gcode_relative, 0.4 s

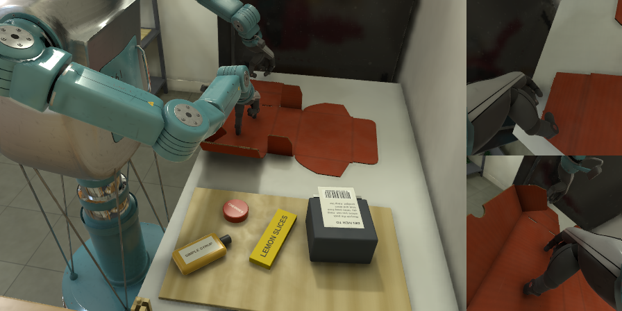R 399 196 16, 1 2 -100, 32 95 2, 57, tips 16 -6 124, 14 89 125, 6 44 73. L 396 464 21, -15 -19 -97, -58 -78 24, 26, tips 17 -19 107, 16 -75 108, 6 -44 74. Base. Camera 549 -770 675, -15 76 -63, 98 19 -1

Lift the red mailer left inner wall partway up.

T1 G91 G1 X0.0 Y0.0 Z0.0 A0.0 B0.0 C0.0 S41.3
T2 G91 G1 X1.5 Y-7.2 Z-16.3 A0.0 B0.0 C-0.5 S25.9
